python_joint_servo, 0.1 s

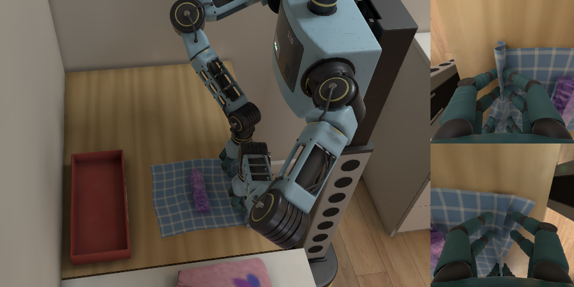R joints 76 -4 -129 108 61 -60 -55, 207 31 21, 0 0 -100, -100 2 0, 28, tips 19 -22 131, 19 22 131, -19 22 131, -19 -22 131. L joints 63 51 -123 132 -143 67 97, 213 163 26, 0 0 -100, 100 -3 0, 0, tips 18 6 131, 19 -9 131, -19 -6 131, -19 8 132. Torso joints 758. Base. Camera 493 927 1230, -15 -63 -76, -98 17 5
right.servo_j([1.326, -0.063, -2.250, 1.885, 1.073, -1.053, -0.953])
right.gripper.move(0.028)
right.move_thumb(0.019, -0.022, 0.131)
right.move_index(0.019, 0.022, 0.131)
right.move_middle(-0.019, 0.022, 0.131)
right.move_ring(-0.019, -0.022, 0.131)
left.servo_j([1.102, 0.885, -2.151, 2.303, -2.493, 1.169, 1.685])
left.gripper.move(0.000)
left.move_thumb(0.018, 0.006, 0.131)
left.move_index(0.019, -0.009, 0.131)
left.move_middle(-0.019, -0.006, 0.131)
left.move_ring(-0.019, 0.008, 0.132)
torso.move(0.758)
base.move(0.000, 0.000, 0.000)

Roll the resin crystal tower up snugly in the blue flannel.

right.servo_j([1.311, -0.065, -2.262, 1.870, 1.059, -1.043, -0.951])
right.move_thumb(0.019, -0.023, 0.131)
right.move_index(0.019, 0.023, 0.132)
left.servo_j([1.093, 0.878, -2.152, 2.296, -2.502, 1.167, 1.690])
left.move_thumb(0.018, -0.013, 0.122)
left.move_index(0.019, 0.017, 0.117)
left.move_middle(-0.019, 0.018, 0.117)
left.move_ring(-0.019, -0.018, 0.117)
